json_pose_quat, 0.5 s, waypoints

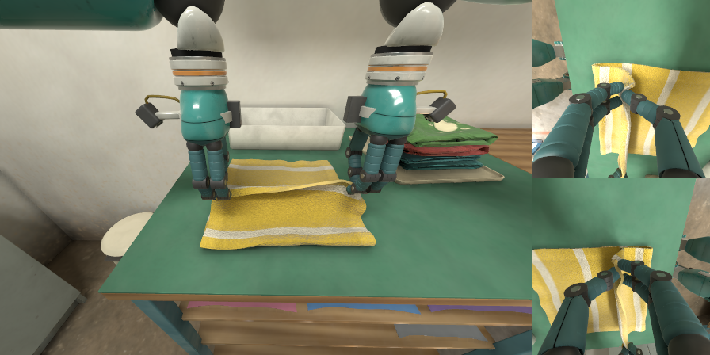R 427 -151 80, -7 -1 -100, -100 -1 7, 0, tips 0 -9 145, 12 3 146, -12 4 147. L 417 75 76, -8 0 -100, 100 0 -8, 0, tips 0 9 144, 12 -5 146, -12 -5 146. Base. Head 0 36. Camera 196 0 258, 81 0 -58, 0 -100 0
{"right": {"position": [0.427, -0.151, 0.080], "rotation": [0.026, 0.709, -0.705, -0.023], "gripper": 0.000, "thumb": [0.000, -0.009, 0.145], "index": [0.012, 0.003, 0.146], "middle": [-0.012, 0.004, 0.147]}, "left": {"position": [0.417, 0.075, 0.076], "rotation": [0.027, -0.706, -0.707, 0.027], "gripper": 0.000, "thumb": [0.000, 0.009, 0.144], "index": [0.012, -0.005, 0.146], "middle": [-0.012, -0.005, 0.146]}, "base": [0.000, 0.000, 0.000], "head": [0.002, 0.621]}

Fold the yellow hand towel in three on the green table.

{"right": {"position": [0.438, -0.151, 0.064], "rotation": [0.038, 0.708, -0.704, -0.034], "thumb": [0.000, 0.017, 0.130], "index": [0.012, -0.017, 0.135], "middle": [-0.012, -0.016, 0.135]}, "left": {"position": [0.426, 0.077, 0.062], "rotation": [0.036, -0.706, -0.707, 0.037], "thumb": [0.000, -0.015, 0.130], "index": [0.012, 0.017, 0.135], "middle": [-0.012, 0.016, 0.135]}, "head": [0.003, 0.620]}
